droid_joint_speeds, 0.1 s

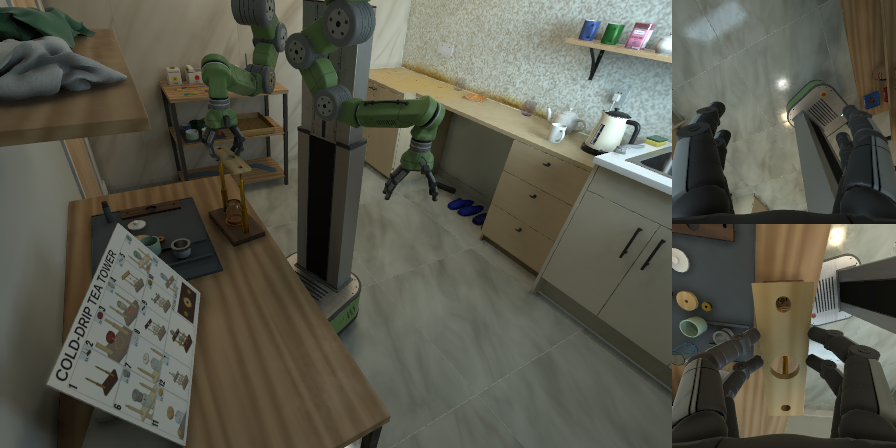R joints -25 -52 82 83 120 148 -22, 332 -80 278, 0 0 -100, -97 23 0, 52, tips 18 -33 146, 18 34 146, -18 34 146, -18 -34 146. L joints 96 -58 83 78 47 -131 84, 53 464 237, 0 0 -100, 67 -74 0, 126, tips 18 74 147, 18 -74 147, -18 -74 147, -18 74 147. Torso joints 841. Base. Camera 986 881 791, -66 -49 -57, -63 77 7

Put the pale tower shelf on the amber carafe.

[-0.01, 0.19, -0.42, 0.10, 0.21, -0.27, 0.18, 0.71, 0.000, 0.000, 0.000, 0.000, 0.000, 0.000, 0.000, 0.000, 0.000, 0.000, 0.000, 0.000, 0.00, 0.00, 0.00, 0.00, 0.00, 0.00, 0.00, 0.00, 0.000, 0.000, 0.000, 0.000, 0.000, 0.000, 0.000, 0.000, 0.000, 0.000, 0.000, 0.000, 0.001, 0.000, 0.000, 0.00]
